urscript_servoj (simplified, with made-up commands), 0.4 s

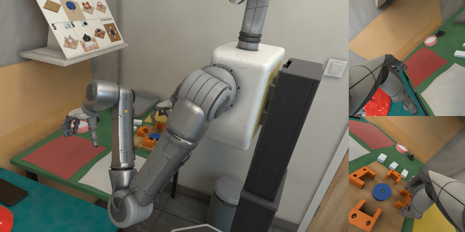R joints 14 51 -55 137 6 -79 63, 449 -198 64, 0 -1 -100, 99 17 0, 47, tips 13 18 134, 26 81 135, 7 81 136, -11 46 60. L joints 14 20 -11 143 13 -115 28, 487 263 196, 0 0 -100, -100 0 0, 104, tips 9 10 133, 25 -112 135, 6 -113 135, -11 -113 131. Torso joints 760. Base. Camera -118 771 696, 40 -79 -46, -86 -50 10
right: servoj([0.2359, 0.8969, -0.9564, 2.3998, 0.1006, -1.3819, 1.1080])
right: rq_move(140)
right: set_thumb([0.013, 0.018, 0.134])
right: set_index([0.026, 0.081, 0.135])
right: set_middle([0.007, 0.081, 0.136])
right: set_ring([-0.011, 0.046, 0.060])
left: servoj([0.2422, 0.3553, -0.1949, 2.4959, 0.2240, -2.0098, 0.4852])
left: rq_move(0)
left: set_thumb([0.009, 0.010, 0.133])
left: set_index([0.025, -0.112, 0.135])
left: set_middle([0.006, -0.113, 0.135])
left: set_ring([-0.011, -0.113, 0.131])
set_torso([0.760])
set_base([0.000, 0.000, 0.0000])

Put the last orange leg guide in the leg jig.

right: servoj([0.2288, 0.8925, -0.9591, 2.3819, 0.0913, -1.3642, 1.1054])
right: rq_move(176)
right: set_thumb([0.013, 0.039, 0.130])
right: set_index([0.025, 0.072, 0.134])
right: set_middle([0.007, 0.069, 0.133])
right: set_ring([-0.011, 0.045, 0.061])
set_base([0.000, 0.000, 0.0001])
